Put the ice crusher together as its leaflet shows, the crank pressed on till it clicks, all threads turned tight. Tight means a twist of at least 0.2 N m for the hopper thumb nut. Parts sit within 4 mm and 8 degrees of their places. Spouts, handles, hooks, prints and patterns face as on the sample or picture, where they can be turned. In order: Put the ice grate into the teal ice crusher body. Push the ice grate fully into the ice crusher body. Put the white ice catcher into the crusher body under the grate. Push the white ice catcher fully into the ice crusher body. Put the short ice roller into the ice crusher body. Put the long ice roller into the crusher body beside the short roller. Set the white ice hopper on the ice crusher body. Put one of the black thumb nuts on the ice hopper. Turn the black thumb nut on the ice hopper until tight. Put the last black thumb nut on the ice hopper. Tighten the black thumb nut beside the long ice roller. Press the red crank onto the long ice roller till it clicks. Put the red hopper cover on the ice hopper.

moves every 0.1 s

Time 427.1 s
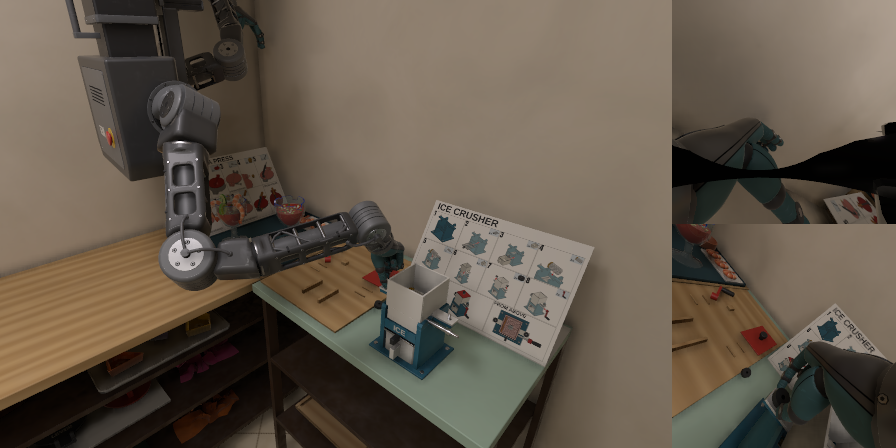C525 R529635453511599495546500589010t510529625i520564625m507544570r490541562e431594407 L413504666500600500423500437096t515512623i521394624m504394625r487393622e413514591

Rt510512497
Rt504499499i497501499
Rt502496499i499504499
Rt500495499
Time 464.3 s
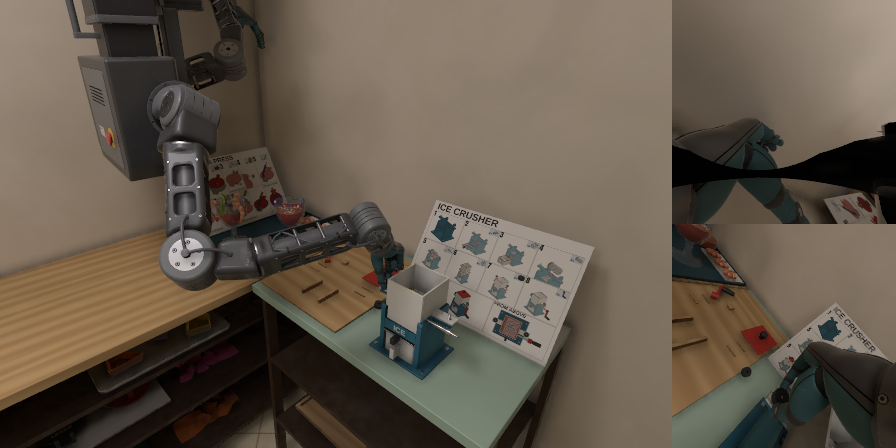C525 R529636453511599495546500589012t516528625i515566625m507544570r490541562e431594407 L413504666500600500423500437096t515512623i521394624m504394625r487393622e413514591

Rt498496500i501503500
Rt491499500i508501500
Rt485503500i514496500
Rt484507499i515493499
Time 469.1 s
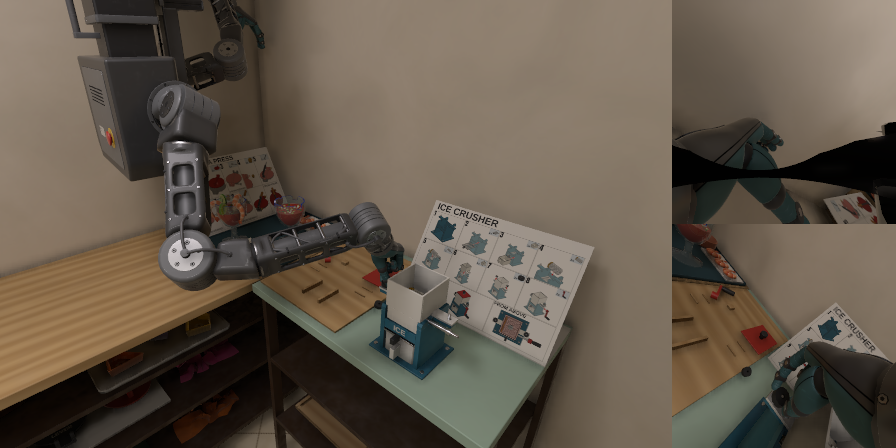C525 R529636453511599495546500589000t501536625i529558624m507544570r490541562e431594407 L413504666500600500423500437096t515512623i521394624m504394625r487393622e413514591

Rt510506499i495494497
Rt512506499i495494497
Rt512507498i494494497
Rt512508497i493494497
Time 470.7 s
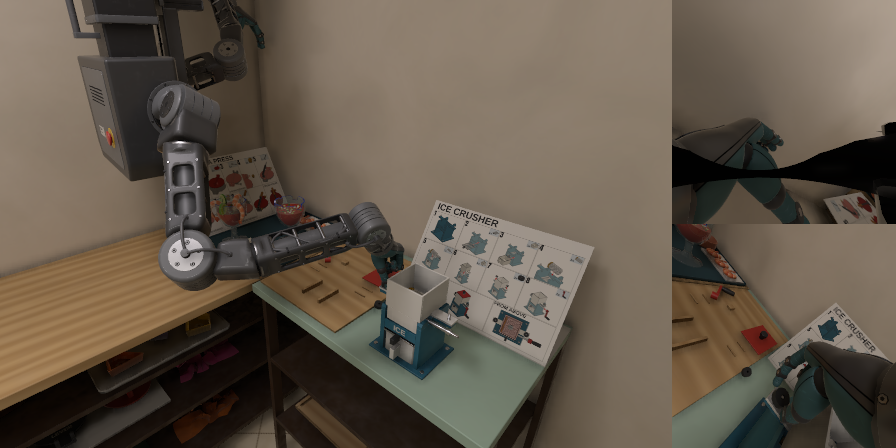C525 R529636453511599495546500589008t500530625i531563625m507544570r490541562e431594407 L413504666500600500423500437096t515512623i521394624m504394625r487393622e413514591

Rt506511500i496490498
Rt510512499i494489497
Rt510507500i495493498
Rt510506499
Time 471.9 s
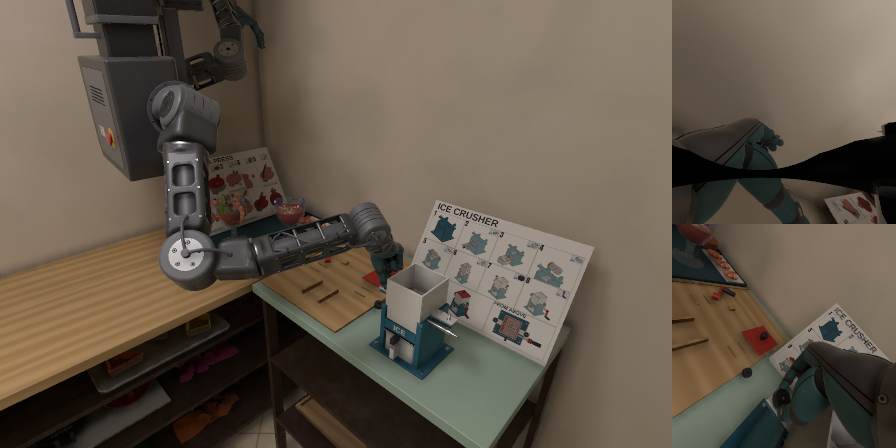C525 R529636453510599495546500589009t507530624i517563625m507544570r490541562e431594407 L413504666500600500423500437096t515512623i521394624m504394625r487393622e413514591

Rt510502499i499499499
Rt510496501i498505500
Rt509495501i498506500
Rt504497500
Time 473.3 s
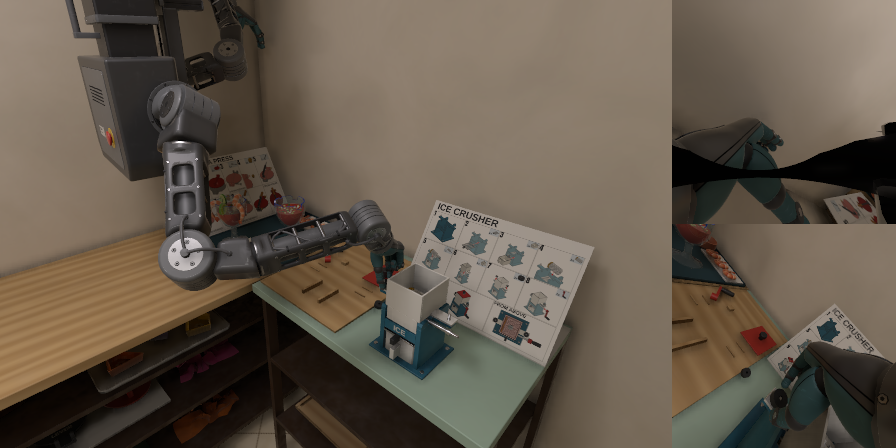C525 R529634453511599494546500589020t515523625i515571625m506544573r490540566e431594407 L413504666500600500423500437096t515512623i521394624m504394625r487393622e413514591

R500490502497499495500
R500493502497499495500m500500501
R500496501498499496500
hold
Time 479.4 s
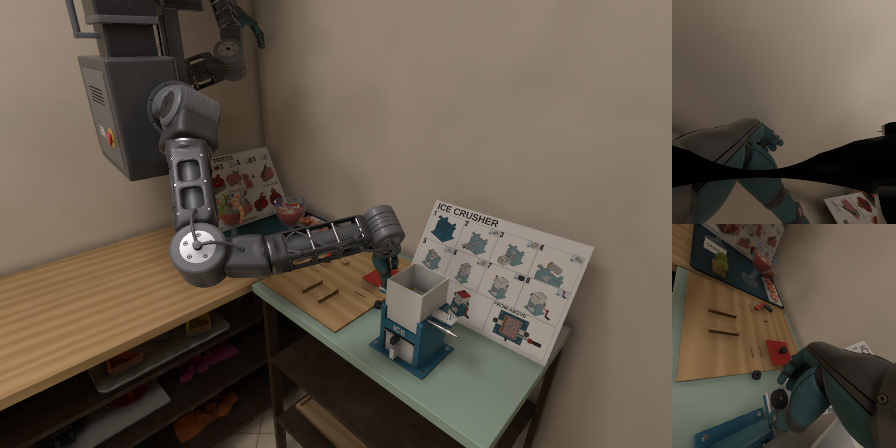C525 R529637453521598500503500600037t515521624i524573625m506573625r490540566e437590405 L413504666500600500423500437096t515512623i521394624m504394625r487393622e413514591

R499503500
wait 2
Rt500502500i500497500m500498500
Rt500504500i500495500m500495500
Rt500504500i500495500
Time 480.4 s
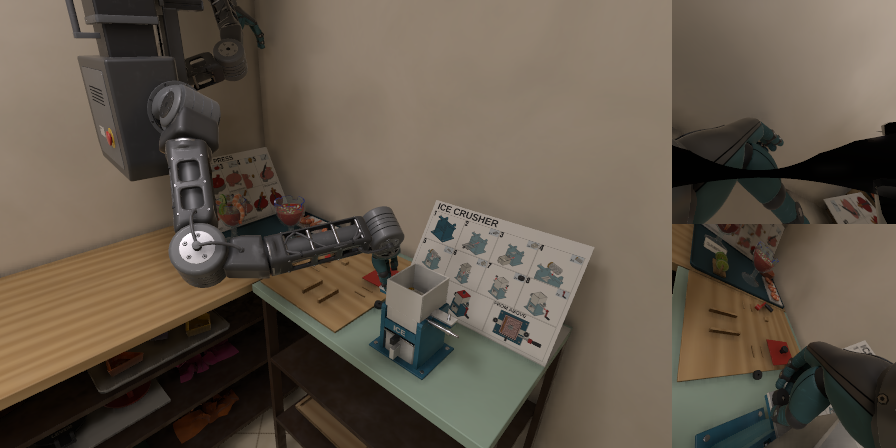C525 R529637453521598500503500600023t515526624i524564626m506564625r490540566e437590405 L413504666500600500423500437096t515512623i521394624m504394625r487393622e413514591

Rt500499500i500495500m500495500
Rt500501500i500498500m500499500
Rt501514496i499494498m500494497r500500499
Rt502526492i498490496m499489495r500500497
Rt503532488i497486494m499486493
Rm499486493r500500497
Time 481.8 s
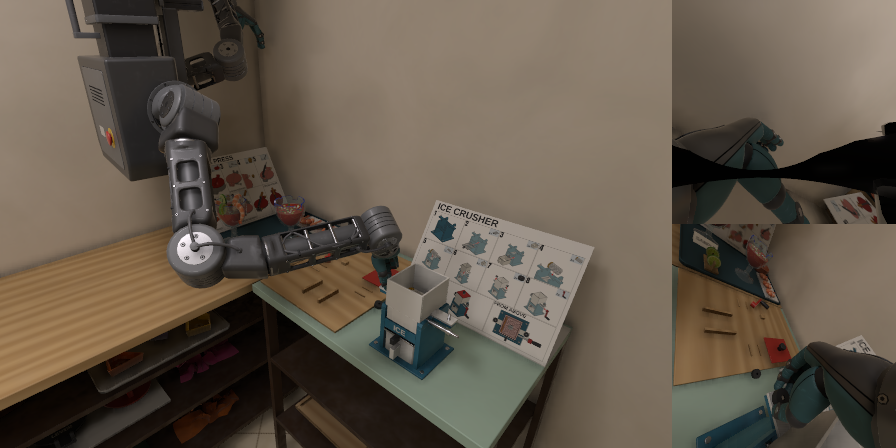C525 R529637453520598498511500599017t514529624i525560625m507562625r490541557e436591405 L413504666500600500423500437096t515512623i521394624m504394625r487393622e413514591

R500499501500514500500
R501499501500514499500
R501499501500514500500t507531488r500501499
R501499501500515500500
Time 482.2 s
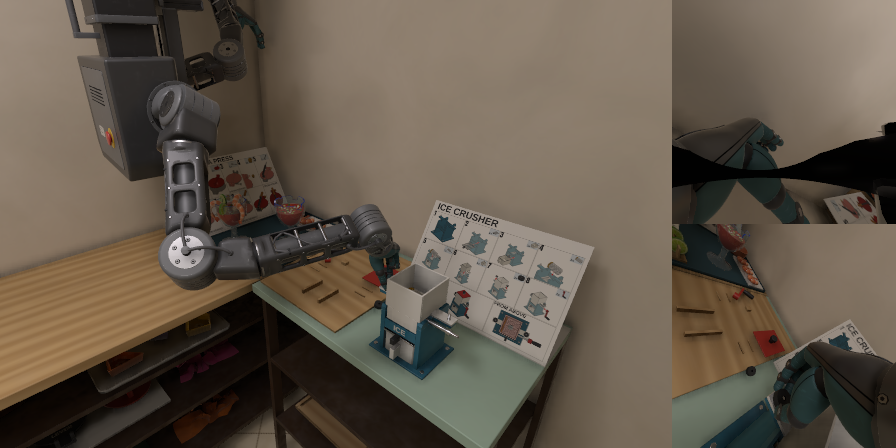C525 R529637454518598494531500595017t510529624i526558625m507562625r490543556e432593406 L413504666500600500423500437096t515512623i521394624m504394625r487393622e413514591

R502499501500515499500t510531488m498484493
R502499500500515499500
R503499500500515500500t514532487
R503498500499513499500
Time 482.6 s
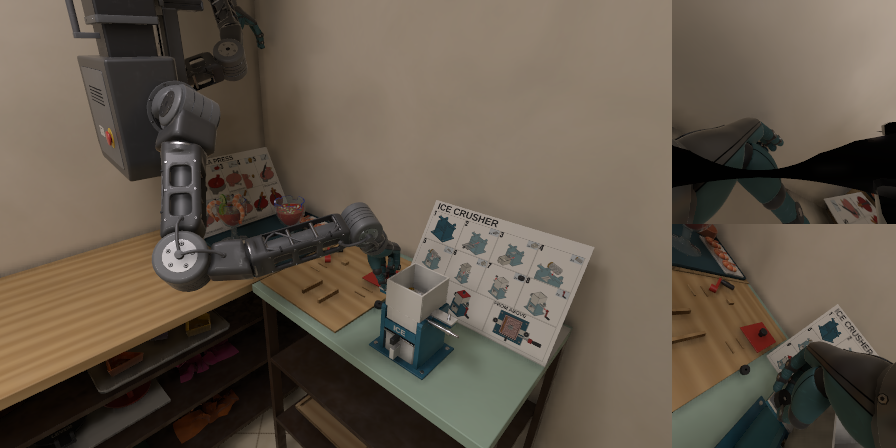C525 R528637454516598491549500587016t507529624i526557625m506562625r490543556e428595407 L413504666500600500423500437096t515512623i521394624m504394625r487393622e413514591

R501499500500499500500t517532487i495489495
hold
Rt520532487
hold
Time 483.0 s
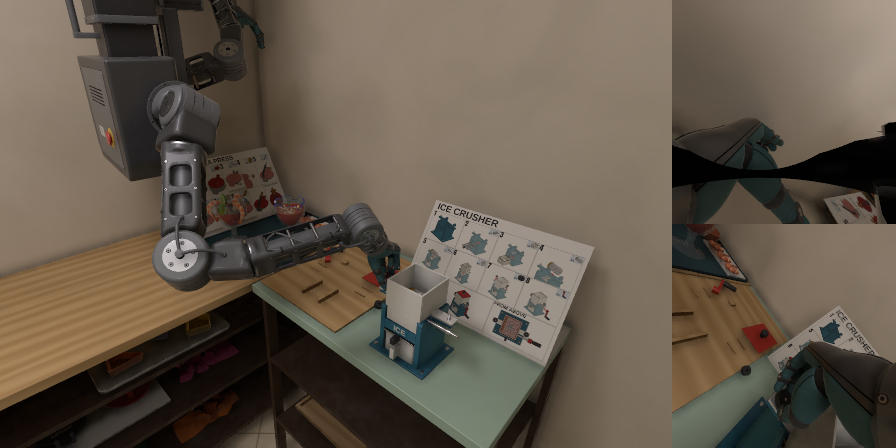C525 R528637454516598492545500589016t507529624i525558625m505562625r490543556e428595407 L413504666500600500423500437096t515512623i521394624m504394625r487393622e413514591

hold
R502499500t518530488i497489495m500485493
Rt509514497i498495498m500493497
Rt500499500i500501500m500501500
Rt500497500i500503500m500503500
Rt500496500i500505500m500505500
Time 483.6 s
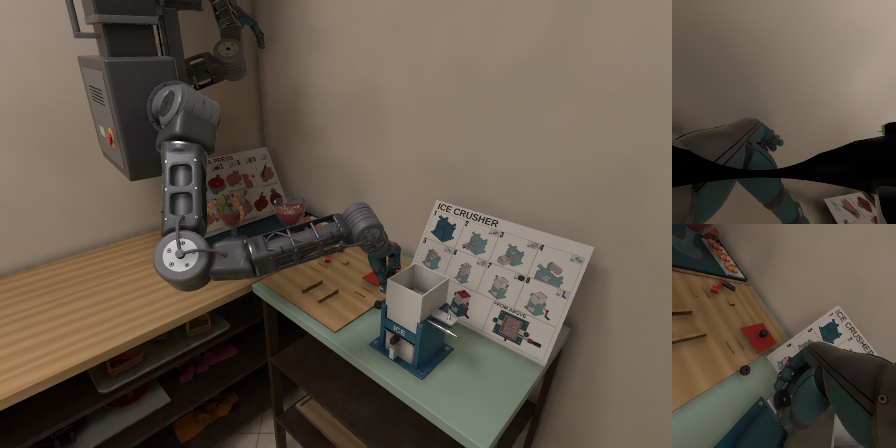C525 R529637454517598492546500589021t507526624i526560625m506564625r490543556e428595407 L413504666500600500423500437096t515512623i521394624m504394625r487393622e413514591

Rt504491500i500513500m500511500r500499503
Rt506492500i499515500m500508500r500499505
Rt506496500i498510500r500499506
Rt504501501i499503501r500499506
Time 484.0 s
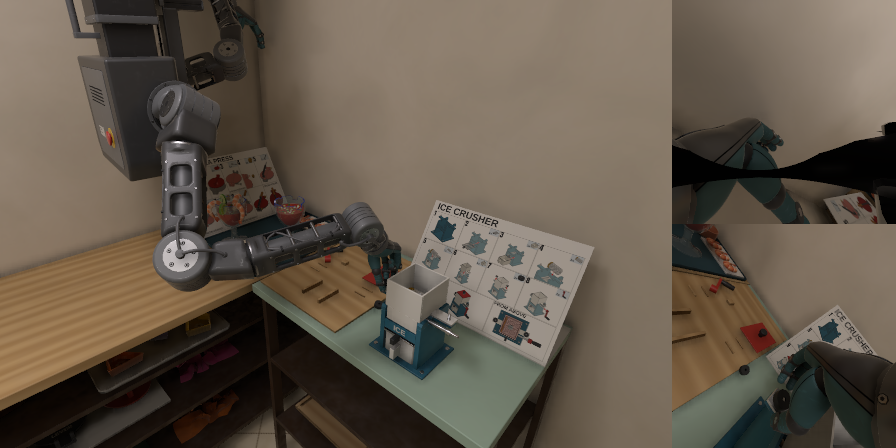C525 R529637454517598492546500589040t513519624i524574625m506573625r490542561e428595407 L413504666500600500423500437096t515512623i521394624m504394625r487393622e413514591

Ri499499501m501500500r500499505
Rt502502500
Rr500499502
hold
R500500500500499500500
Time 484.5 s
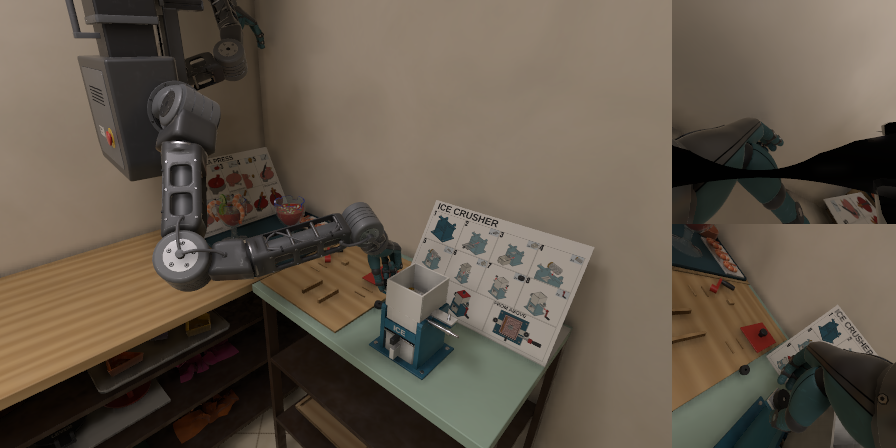C525 R529637454517598491546500589037t515521624i524573626m507573625r490540566e428595407 L413504666500600500423500437096t515512623i521394624m504394625r487393622e413514591

R500500500501497500500
R501499499501494500500
R501498499502491500500
R502498498502489499500
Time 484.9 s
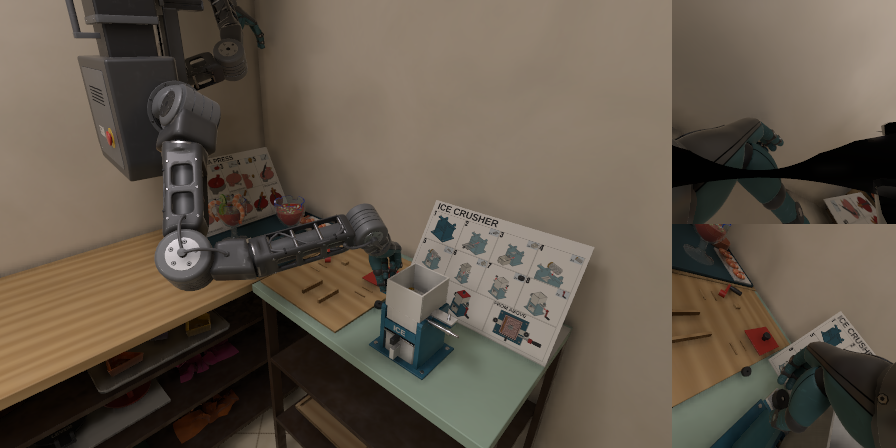C525 R529636454518598495537498593037t515521624i524573626m507573625r490540566e429594406 L413504666500600500423500437096t515512623i521394624m504394625r487393622e413514591

R502499499503488499500
R501499499502490500500
R501499499501493500500
R500499500501496500500
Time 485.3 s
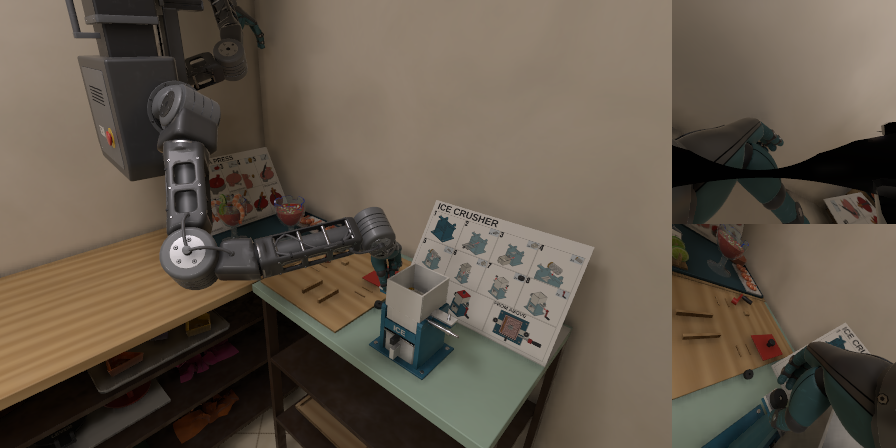C525 R529636453519598500525495597037t515521624i524573626m507573625r490540566e432593406 L413504666500600500423500437096t515512623i521394624m504394625r487393622e413514591

R500500500
hold
hold
Rt500501500i500496500m500497500
Rt500504500i500494500m500495500
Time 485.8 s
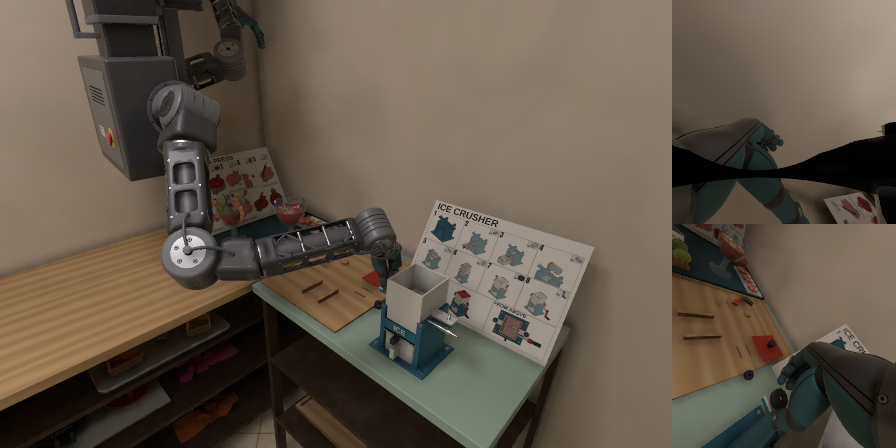C525 R529636453519598501524495597035t515521624i524571626m507572625r490540566e433593406 L413504666500600500423500437096t515512623i521394624m504394625r487393622e413514591

Ri500494500m500495500
Rt500504500i500494500m500495500
Rt500504500i500494500m500495500
Ri500494500m500495500
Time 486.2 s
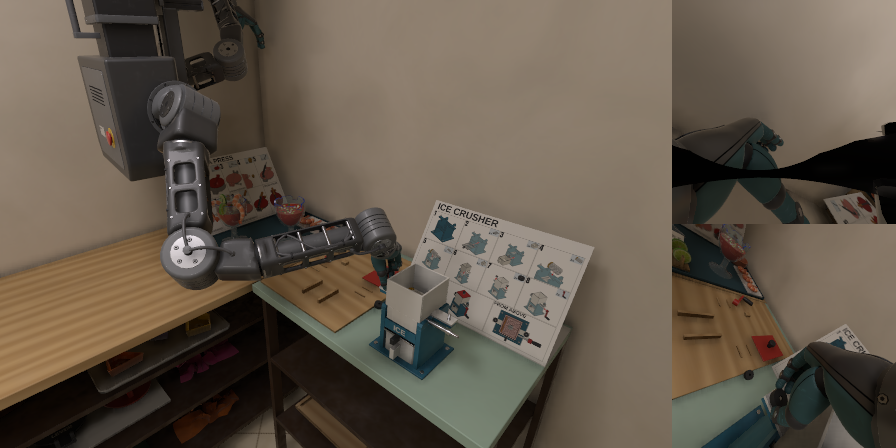C525 R529636453519598501524495597025t515525624i524564626m507566625r490540566e433593406 L413504666500600500423500437096t515512623i521394624m504394625r487393622e413514591

Rt500499500i500493500m500495500
Ri500498499m500495500
Ri500499499m500495500
Rm500495500
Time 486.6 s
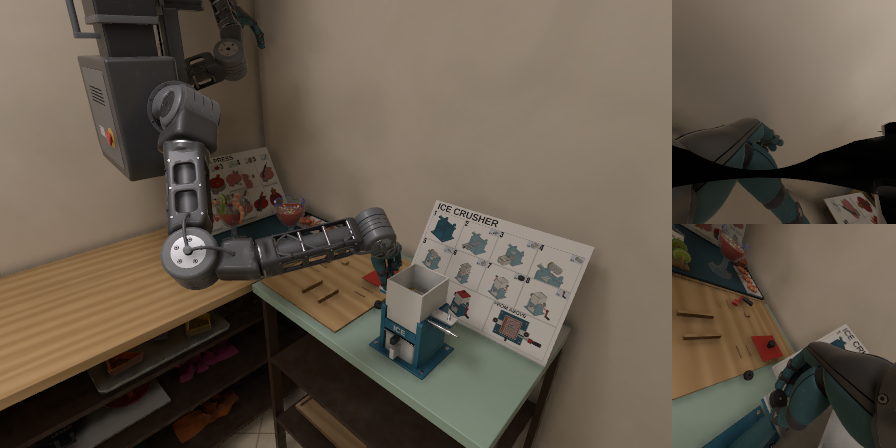C525 R529636454519598501524495597022t515524624i524562626m507560626r490540566e433593406 L413504666500600500423500437096t515512623i521394624m504394625r487393622e413514591

Rt500504499i499497499m500498499
Rt501516496i498491497m499493496r500500498
Rt502526492i498486495m499488493r500500497
Rt503530489i498483494m499485492
Rt504528490m499486493r500500497
Rt503527491m499487494r500500497
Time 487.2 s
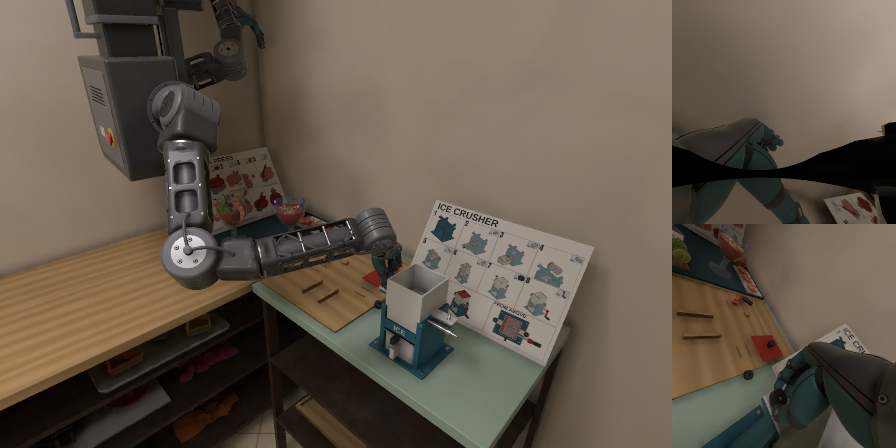C525 R530636453519598501525495597017t515528624i525560625m506559625r490540562e433593406 L413504666500600500423500437096t515512623i521394624m504394625r487393622e413514591

Rt504529490
Rt504529489m499487493r500500497
hold
Rr500501497
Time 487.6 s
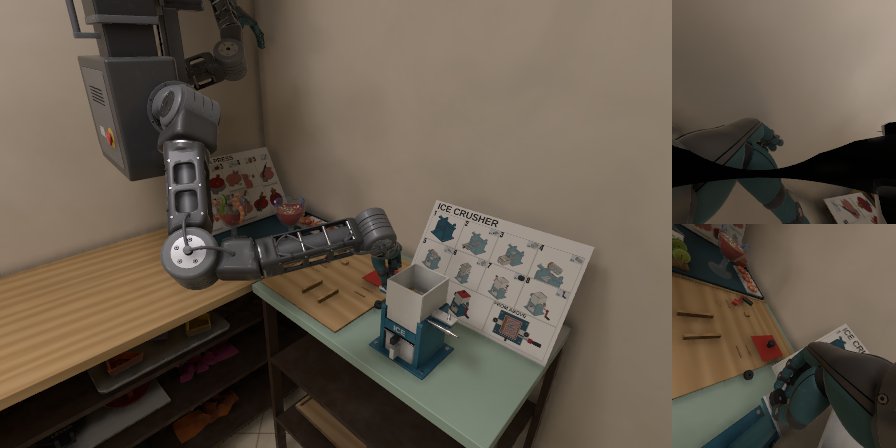C525 R530636453519598501525495597017t515528624i525560625m506559625r490540559e433593406 L413504666500600500423500437096t515512623i521394624m504394625r487393622e413514591

R499500500500503500500t504526491i496485494m499488494
R498500500500507501500t504528490i495483494m499487494r500501498
R497501500500510501500t504526491i496484494m500488495r500501499
R498501500500511501500t505528489i497483493m500487493r500501499
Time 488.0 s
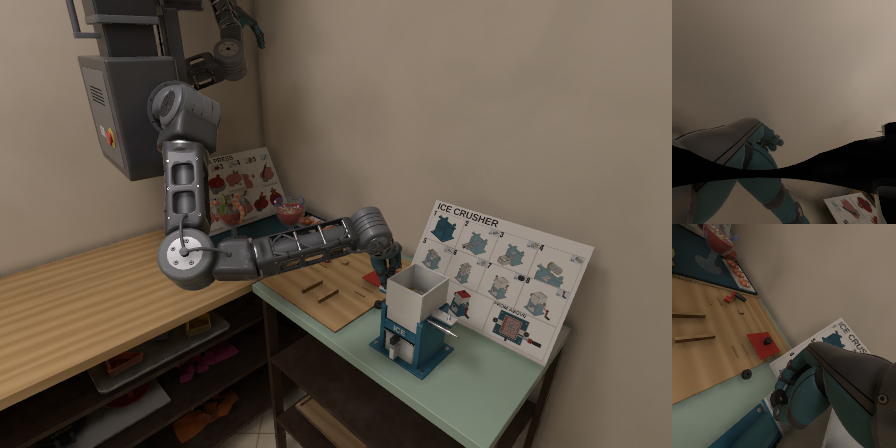C525 R529636454518598499534495594017t512528624i524560626m506559625r490542557e431593406 L413504666500600500423500437096t515512623i521394624m504394625r487393622e413514591

R499500500500512500500t507529489m500486493r500501499
R499500500500512500500r500501499
R499500500500512500500t509529489
R499500500499513500500
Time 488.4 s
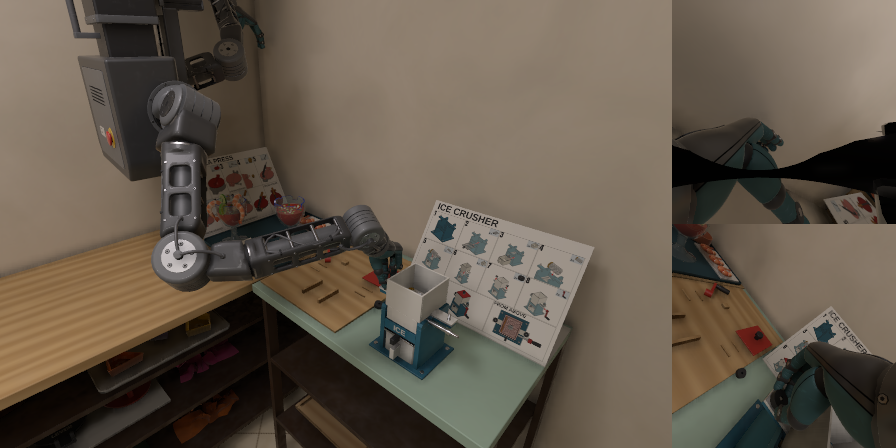C525 R529636454517598496549495587016t510528624i525558625m506560625r490543556e427595407 L413504666500600500423500437096t515512623i521394624m504394625r487393622e413514591

R499500500499513500500
R499500500500513500500
R499500500500513500500t513529489
R499500500500513500500
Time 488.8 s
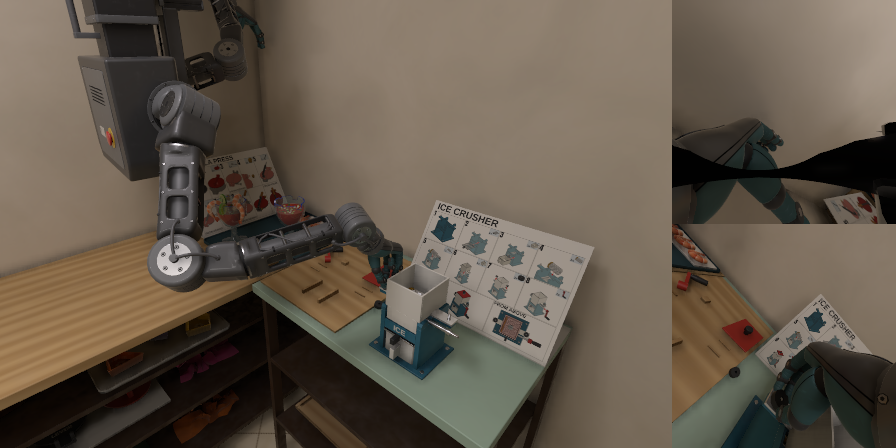C525 R529636454517598493564495577016t509528623i525558625m507560625r490543556e424597410 L413504666500600500423500437096t515512623i521394624m504394625r487393622e413514591

R499500500500510500500t515529489m499484492
R499500500500507500500
R499500500500506501500t516530489i495485494
R499500500500505501500
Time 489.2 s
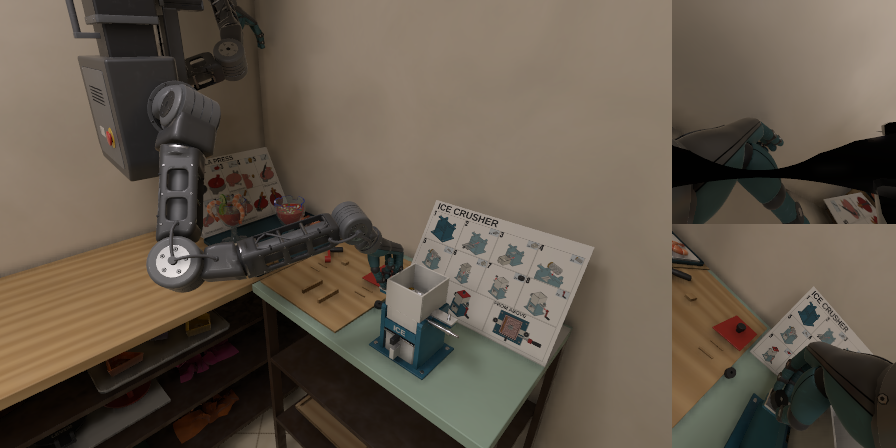C525 R529636454515598491571495570016t509528623i524558625m508560625r490543556e423599411 L413504666500600500423500437096t515512623i521394624m504394625r487393622e413514591

R499500500500505500500t518530488
R499500499500505500500
R499500499499505500500
R500500500500500500500
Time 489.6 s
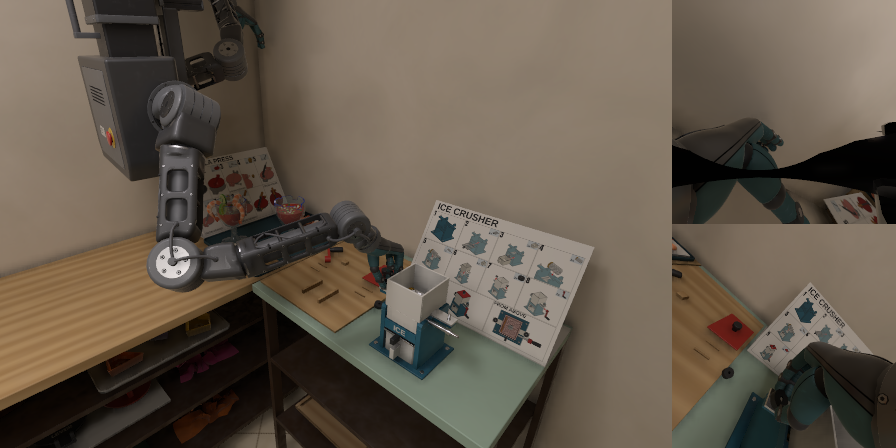C525 R530636454515598490574495567017t510528624i523559625m508560625r490543556e422600413 L413504666500600500423500437096t515512623i521394624m504394625r487393622e413514591

Rt518531487
hold
hold
hold
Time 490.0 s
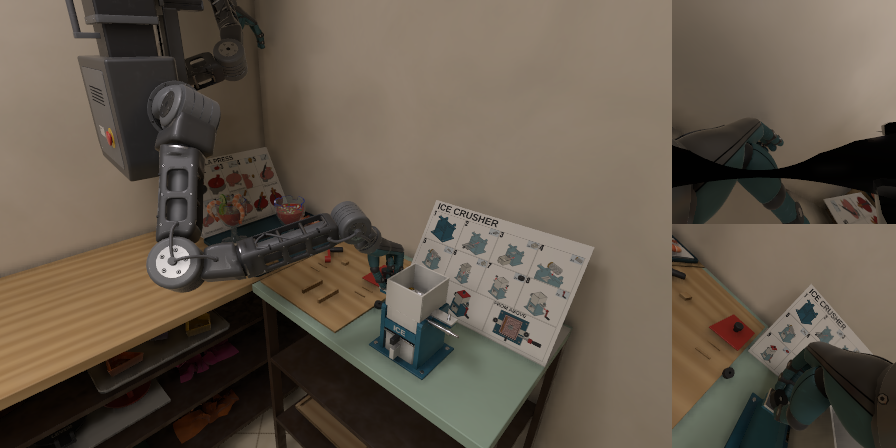C525 R530636454516598491572495569017t511527624i523559625m508560625r490543556e422600412 L413504666500600500423500437096t515512623i521394624m504394625r487393622e413514591

Rt516528489i497485493m498486493
Rt508513497i499493498m499494498
Rt500499500i500501500m500501500
Rt500498500i500503500m501503500
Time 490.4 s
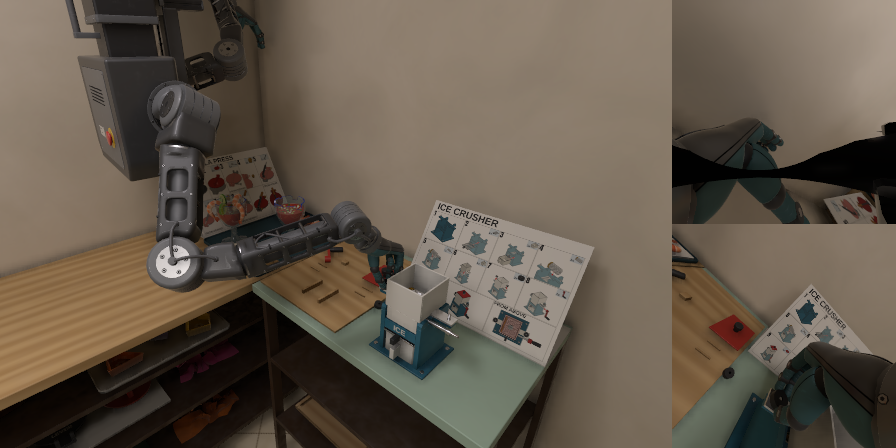C525 R530636454516598491573495569020t510526624i524560625m507561625r490543556e422600412 L413504666500600500423500437096t515512623i521394624m504394625r487393622e413514591

Rt500496500i500504500m501504500
Rt503491500i500513500m500512500r500499503
Rt504492500i500512500m499511500r500499505
Rt503497500i500508500m499508500r500499505
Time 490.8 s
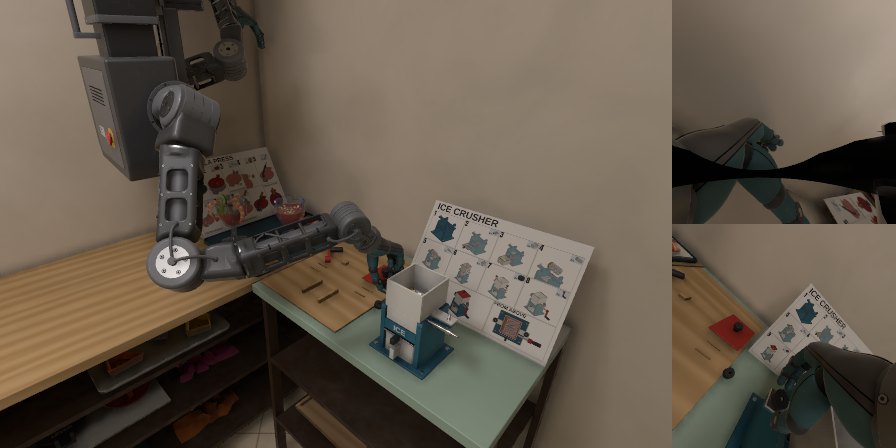C525 R529636454515598491573495568040t513518624i524572625m507572625r490542559e422600412 L413504666500600500423500437096t515512623i521394624m504394625r487393622e413514591

Rt502502500m499502500r500499506
Rr500499505
Rr500499504
hold
Rr500500501
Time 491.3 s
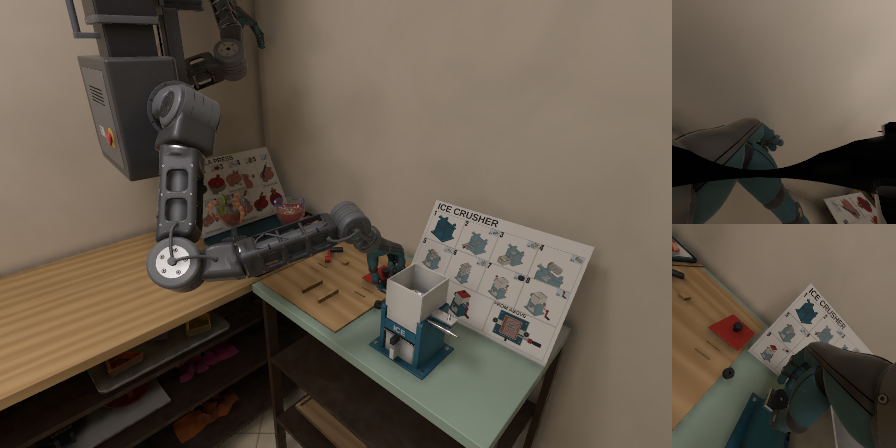C525 R529636454516598491573495568038t515521624i524573625m507573625r490540565e422600412 L413504666500600500423500437096t515512623i521394624m504394625r487393622e413514591

Rr500500501
R500497500
R499493500
R499484501
R498475502
